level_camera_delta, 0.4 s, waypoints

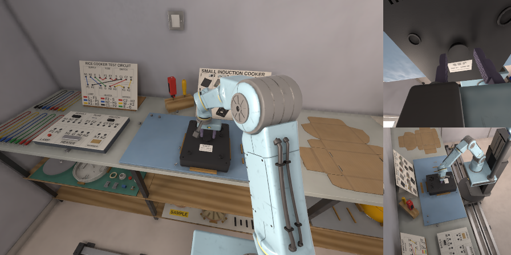R 56 505 513, 1 100 0, 98 -1 -18, 46. Base. Camera 599, 0 67 74, 100 0 0

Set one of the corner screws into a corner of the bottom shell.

R535488541489542504470
